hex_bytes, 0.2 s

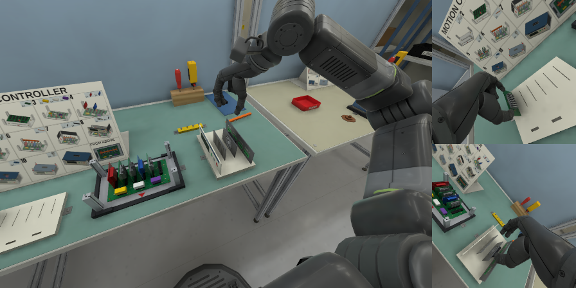R 42 232 389, 0 100 0, -68 0 74, 46, tips 15 16 124, 24 77 125, 6 78 125, -10 40 66, -21 40 60. L -622 425 154, -14 99 -6, 39 0 -92, 32, tips 15 -14 124, 15 -79 126, 7 -43 74, -10 -41 66, -21 -39 60. Base. Camera 503, 2 70 71, 100 -2 0

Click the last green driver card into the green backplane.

8008008008008008008638008008008008008008008008008008008008008008008077FA85A800800800AC7800800800800800800800800800800800800800800800800800800
